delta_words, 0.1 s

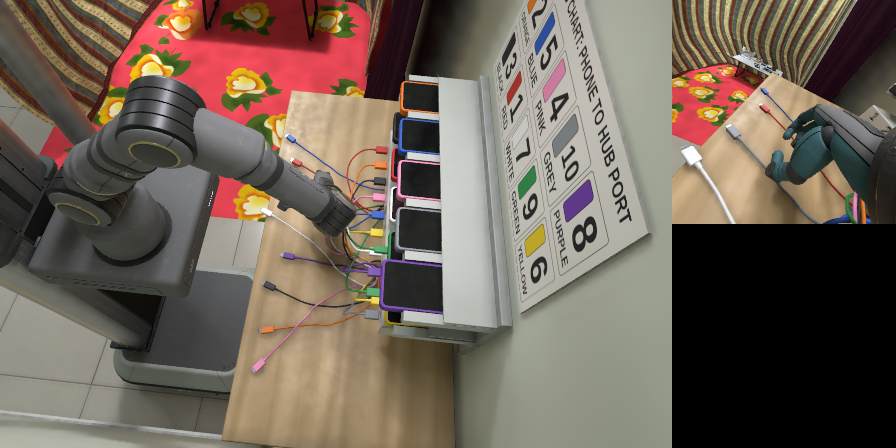R -25 785 478, -32 93 16, 25 -7 96, 12, tips 15 22 90, 14 56 91, 6 36 62. Base. Camera 832, 4 89 46, 100 -4 0

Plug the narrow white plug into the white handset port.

R left 33 down 11 near 48 tipnear 2 ccw 9 tipleft 5 close 1t500500500i500500500m500500500 B500500500
